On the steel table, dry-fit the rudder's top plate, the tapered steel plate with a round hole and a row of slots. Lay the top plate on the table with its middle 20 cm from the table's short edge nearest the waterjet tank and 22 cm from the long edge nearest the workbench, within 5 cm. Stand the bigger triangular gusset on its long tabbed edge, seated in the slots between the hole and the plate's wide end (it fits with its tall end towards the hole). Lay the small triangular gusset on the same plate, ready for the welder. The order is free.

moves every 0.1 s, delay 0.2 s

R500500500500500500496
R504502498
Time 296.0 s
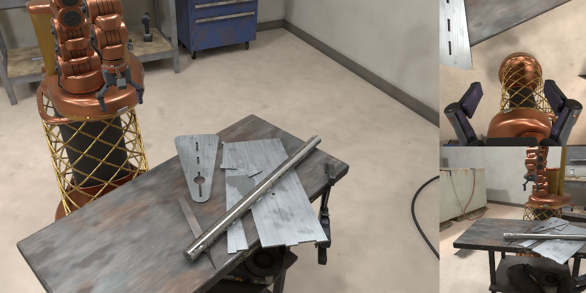C536 R426650503500600500409500459096e403551545

R510506494500501500487
R520512488500502500500
R530518483500502500482
R538522479500503500500
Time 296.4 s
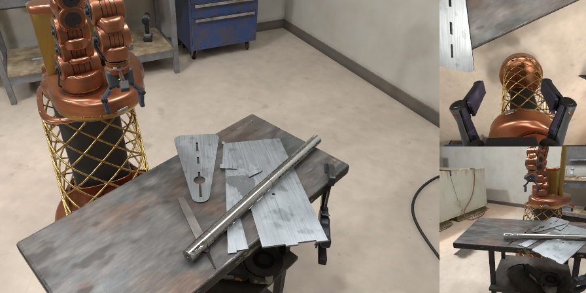C536 R430652501500600500408500460086e405552543

R541524476500503499482
R542525475499503499500
R543525475499504499482
R542526476499504499500
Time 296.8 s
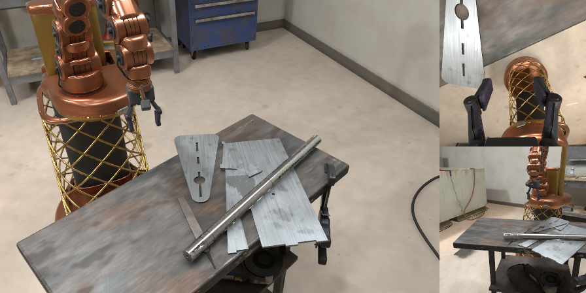C536 R448663491499600501407500464061e421564530

R542526475499503499489
R540527477499503499500
R536528480499503499492
R529528483499503498500
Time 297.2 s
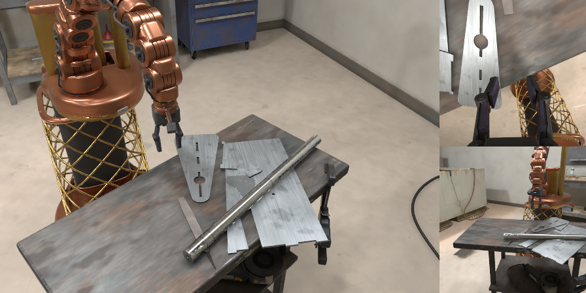C536 R464673483498600501405499468043e432575522

R523529486
R515527490
R510522493
R505513496499501499500
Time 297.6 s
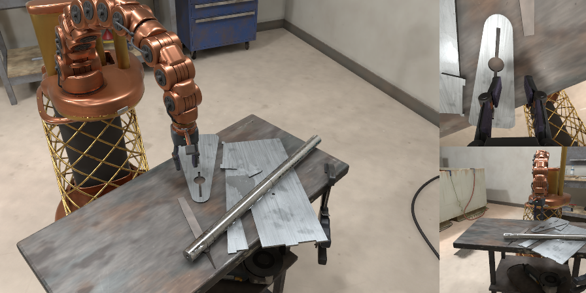C536 R476686476499600501404499471039e442592512

R502506499
hold
hold
hold
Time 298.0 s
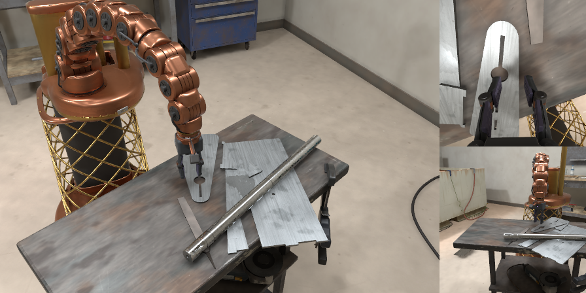C536 R478690475500600500404500472039e443595511

R500502500
R500504500
R499505501
R499505501
R500506500
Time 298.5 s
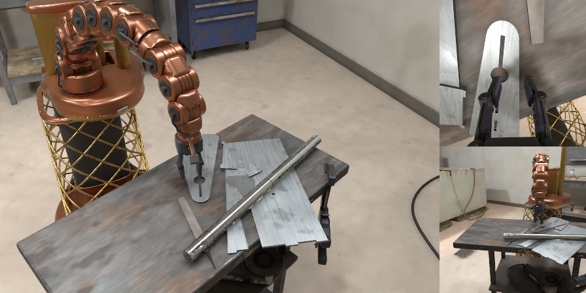C536 R478691475500600500404500472039e443595511

R500506500
R500505500
R500505500
R500505500
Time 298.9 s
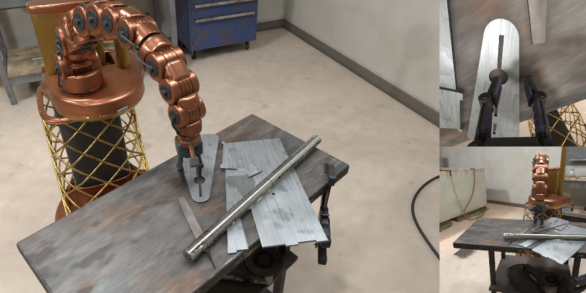C536 R477694476500600500404500472039e443597511

R500505500
R501505500
R500505499
R500505499
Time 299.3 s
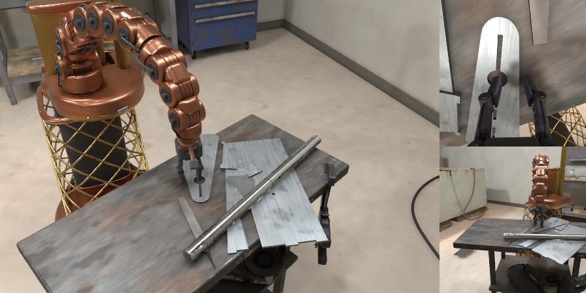C536 R477696476500600500404500472039e444598511

R500505500
R500504500
R500504500
hold
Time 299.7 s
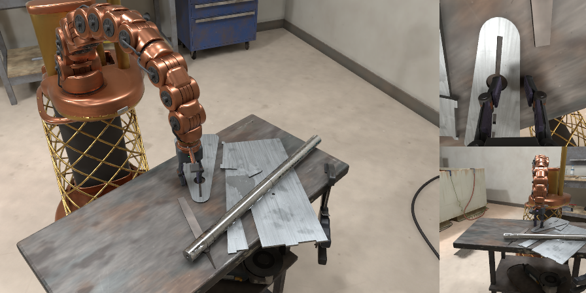C536 R477698476500600500404500472039e444600510

R500500500
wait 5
R499500500500500500490
R499500500500500500475
R500500500
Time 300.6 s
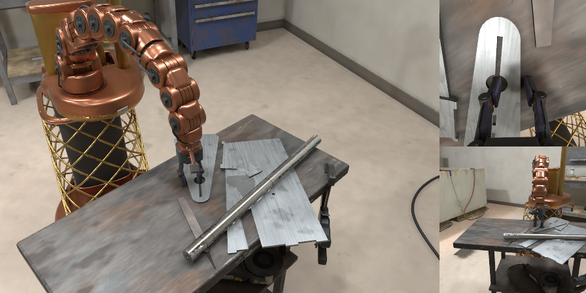C536 R477699475500600500404500472039e444600510

hold
hold
hold
hold
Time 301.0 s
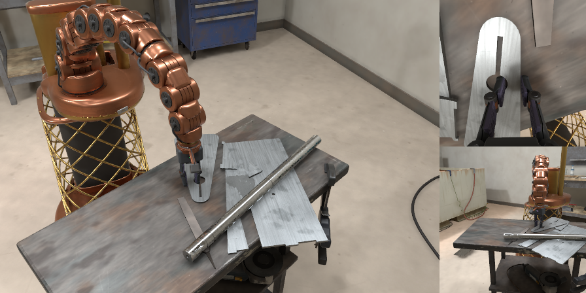C536 R477699475500600500404500473026e444600510

hold
R499501501
R497500505500501500500
R494500510500502500500
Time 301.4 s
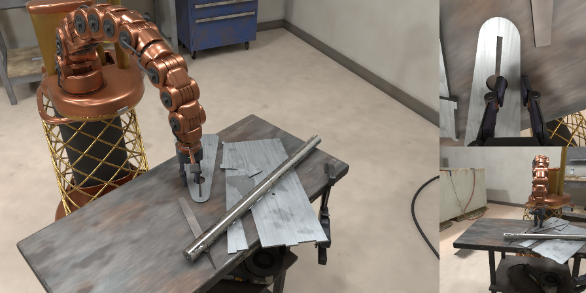C536 R477699475500600500404500473025e444600510

R492500514500503500500
R491500515501504500500
R490500514501505500500
R489500513502507500500
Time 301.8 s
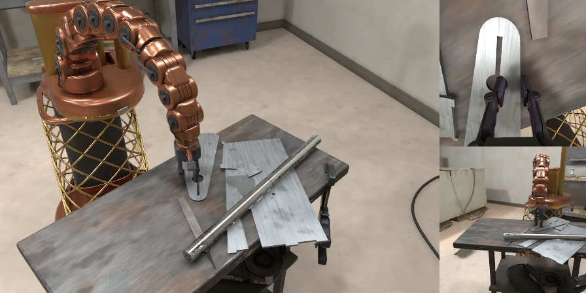C536 R476698478500600499403500476026e444598513

R486500513502508500500
R484500510501509500500
R481500506501510500500
R477500502501511501500
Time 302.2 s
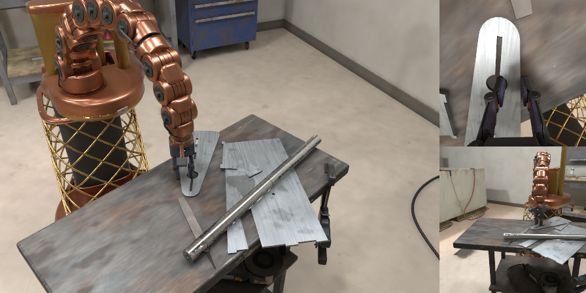C536 R470698483500600499401500488026e441593517

R474500494501511501500
R472500487500509500500
R471500480500507500500
R471500477500505500500
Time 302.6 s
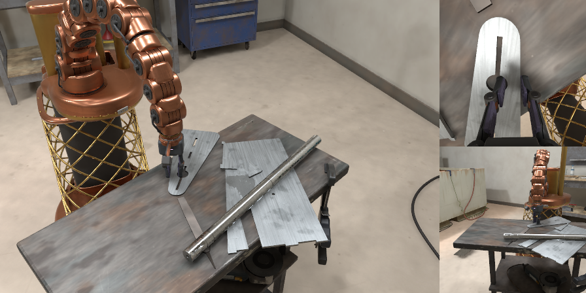C536 R461698483500600500400500503026e436591515

R474500474500503500500
R476500473499502500500
R477500471
R478500471
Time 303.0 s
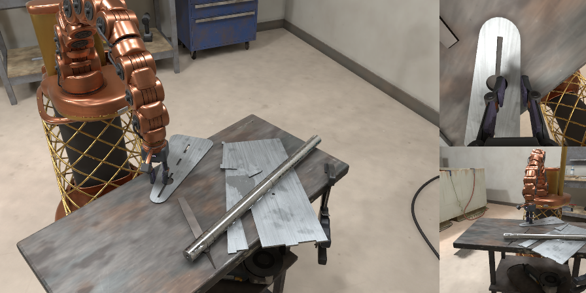C536 R452698475500600501400500509026e430592509

R479500469499498500500
R480500470499498500500
R480500469499497500500
R482500467498496500500
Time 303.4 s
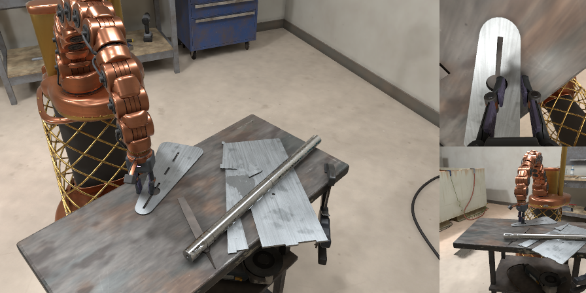C536 R442698462500600501400500509026e421594498

R483500467498496500500
R483500468499496500500
R485500466499495500500
R485500466499494500500
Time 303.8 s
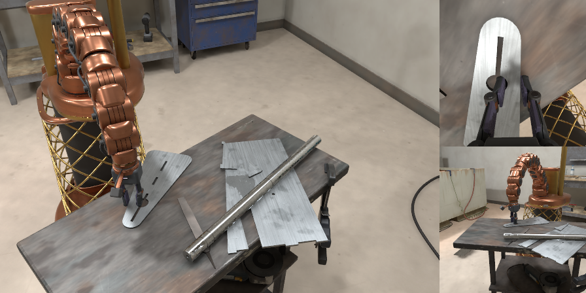C536 R436698451500600501400500505026e416597492

R486500465498493500500
R487500466498493500500
R488500465498493500500
R488500466498493500500
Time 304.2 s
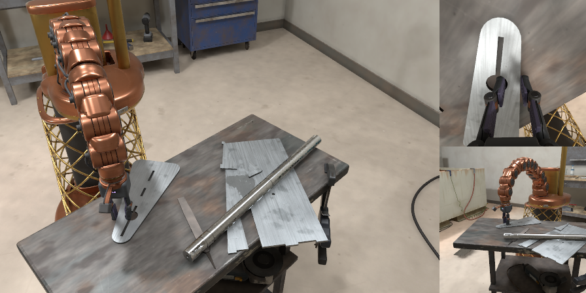C536 R430698437500600502400500495026e410605481

R489500469499493500500
R491500472499494500500
R493500479499495499500
R495500485
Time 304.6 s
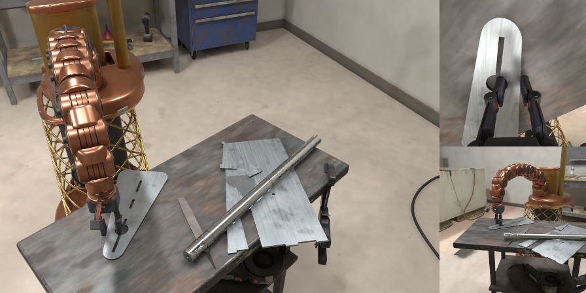C536 R427698424500600501401500486026e406615474

R497500491498498500500
hold
hold
R500500500500500500500
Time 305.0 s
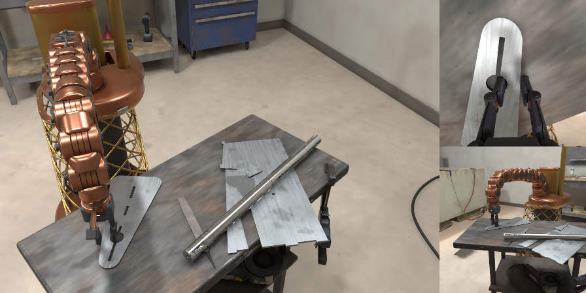C536 R426698419500600501401500483026e406619472

hold
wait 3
R500500500500500500511
hold
hold
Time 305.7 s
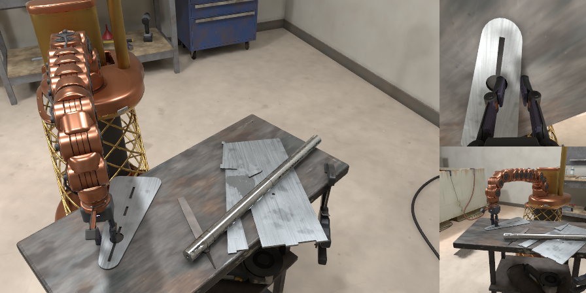C536 R426698419500600500401500483026e406619472

hold
R499496499
R498488499500499500500
R503481504
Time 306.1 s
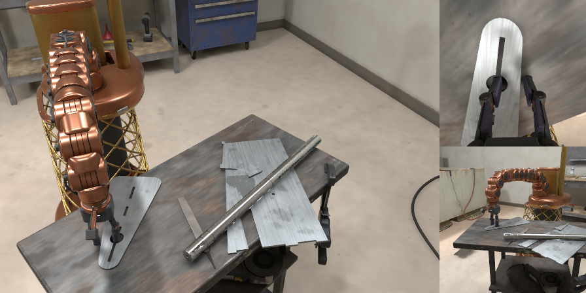C536 R426698419500600500401500483037e406619472

R512478513
R522482524500500500503
R530490532500501500503
R534496537
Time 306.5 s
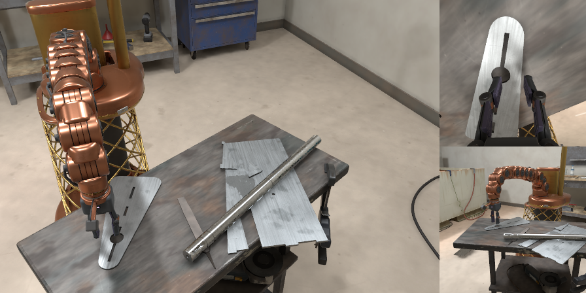C536 R429691423500600500402500482037e408609476

R535499539
R535497538
R535498538
R535498538500501500500
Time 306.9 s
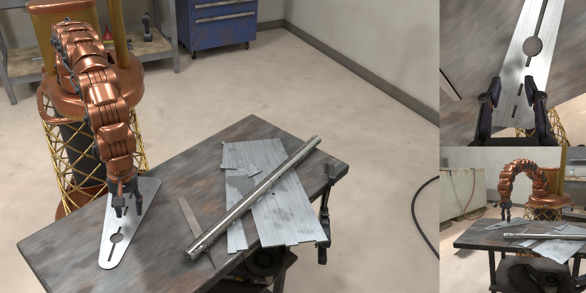C536 R443689439500600500401500483040e419599488

R535499538500501500503
R534499539
R535497538
R535498538501500500500
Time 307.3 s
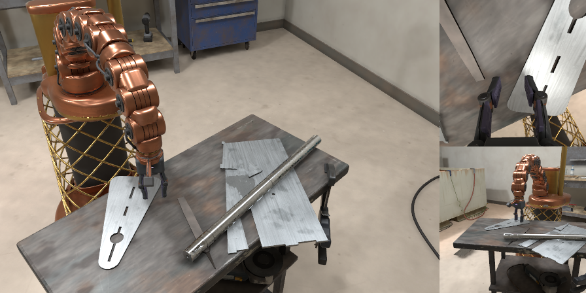C536 R456689454500600499401500484040e427595497

R535499538
R535499538501501500500
R535499539
R534498538500501500503
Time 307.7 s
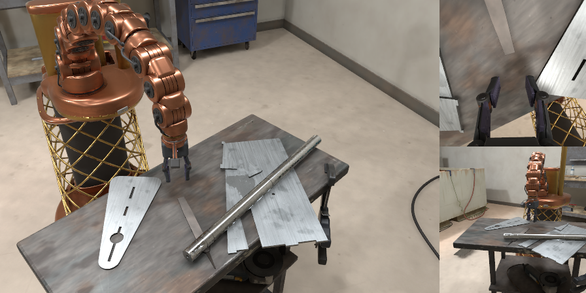C536 R472688472500600500401500484043e441592512

R535497538
R535498538501500499504
R535498538501500499500
R533498536
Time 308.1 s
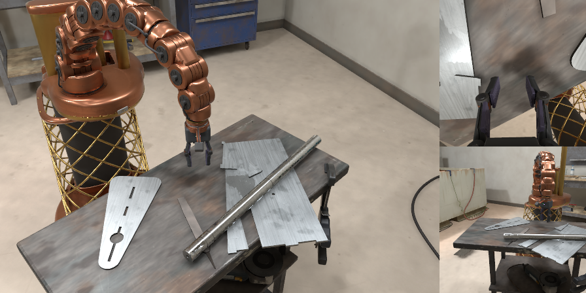C536 R485687487499600499401499486046e448592521

R531499534500501500500
R525500528
R519500521
R511500512
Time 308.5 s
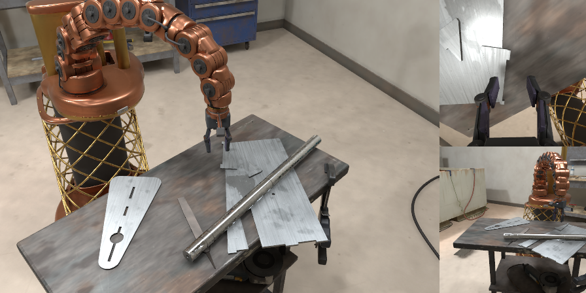C536 R501686505499600499401499486047e458593533

R505500505
hold
hold
hold
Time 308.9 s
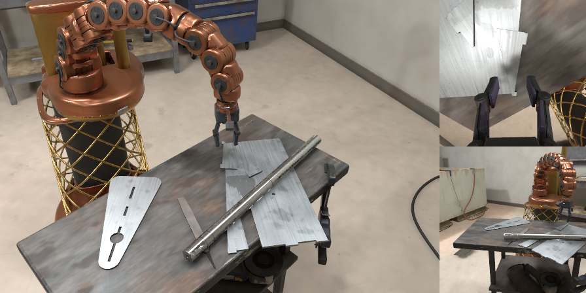C536 R505686509500600500401500487047e460594535

R500505497
R501510494
R501516492
R501518492500501500500
R500517494
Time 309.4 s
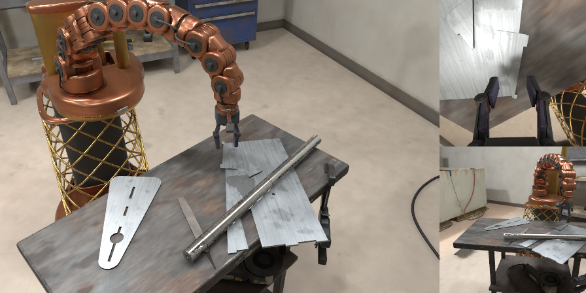C536 R505689508500600500401500487047e460598533

R500513497
R500508500
R500505500
hold
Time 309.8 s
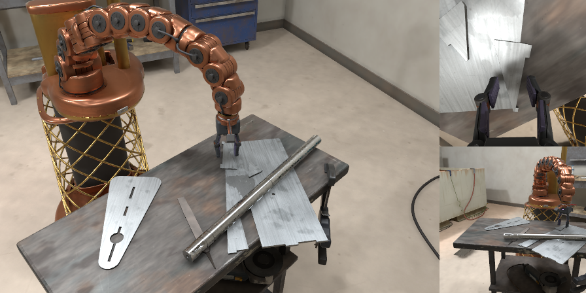C536 R505696505500600500401500487047e461602531

R500501500500500500474
hold
hold
hold
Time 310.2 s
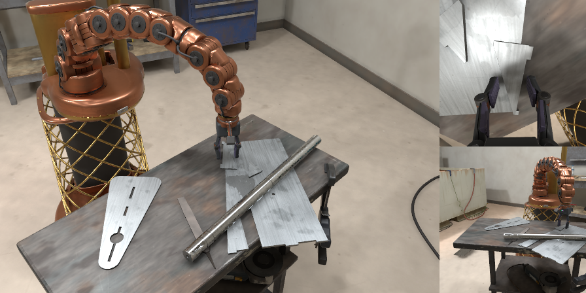C536 R506697505500600500401500487047e461602530

hold
hold
hold
hold
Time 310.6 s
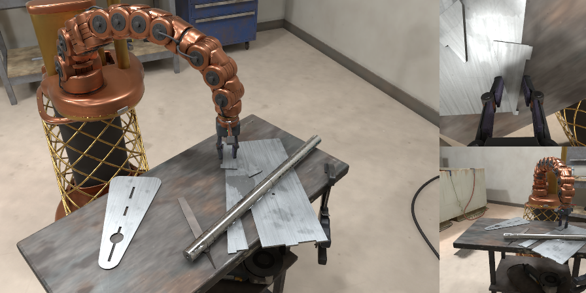C536 R506697506500600500401500487032e461602531

R499499500
R499493500
R500487500
R500484500
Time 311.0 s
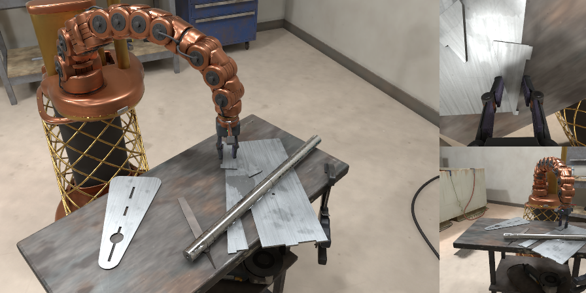C536 R505697506500600500401500487032e461602531

R500485500
R500489500
hold
hold
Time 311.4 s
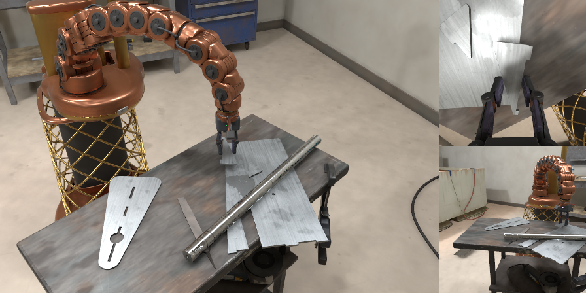C536 R505691506500600500401500487032e460598531

hold
R492497499500496500500
R482495499500490500500
R470492498500484500500
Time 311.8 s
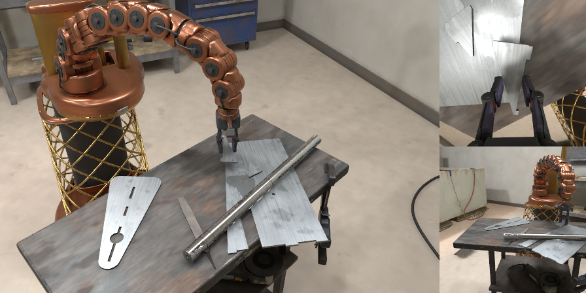C536 R504690506500600500401500485032e460597532

R463490498500479500500
R456491498500477501500
R454494498500476501500
R454498498500475501500
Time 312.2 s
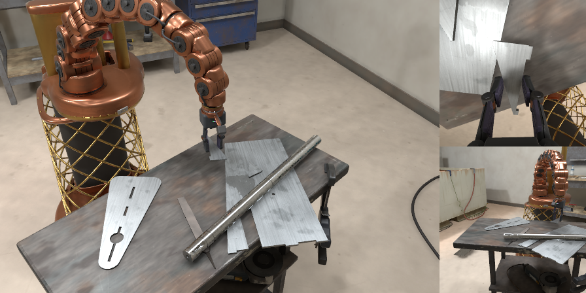C536 R489687504501600500409500458032e452588535

R455502497500475501500
R455507497500475501500
R455511497500475501500
R459515499500477501500
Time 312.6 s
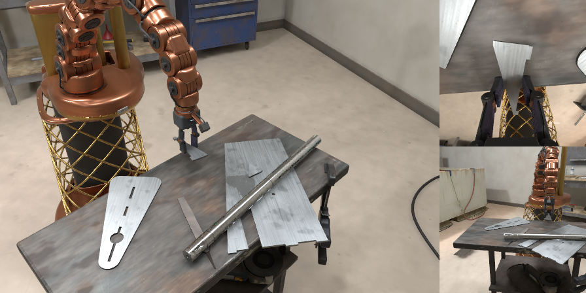C536 R472687503500600500427500431032e444582534

R467515498499481500500
R479516499499489501500
R493515498
R499511500
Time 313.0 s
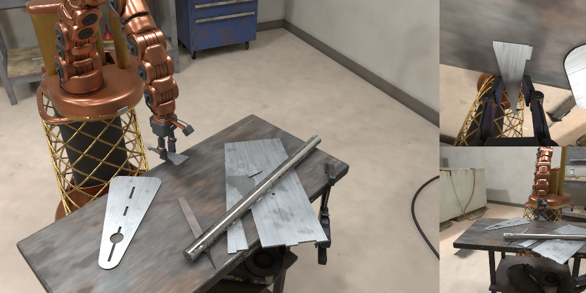C536 R456694502501600500451500413032e434581530

R499506500500500500500
R500502500
hold
R500500500
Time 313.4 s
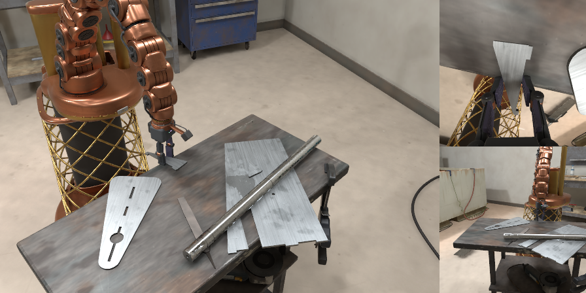C536 R455698502499600500453499412032e435585528

hold
R500500500500500500514
hold
hold
hold
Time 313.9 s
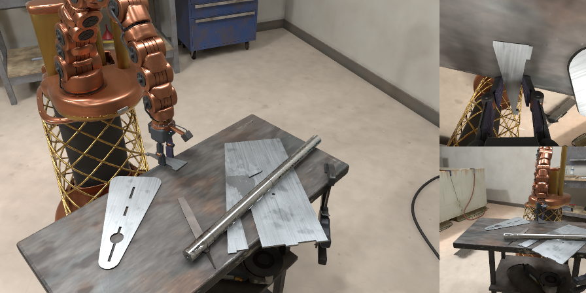C536 R455698502499600500453499412036e435585528

hold
hold
R500499500
R499493500496499501500
R499487500492499503500
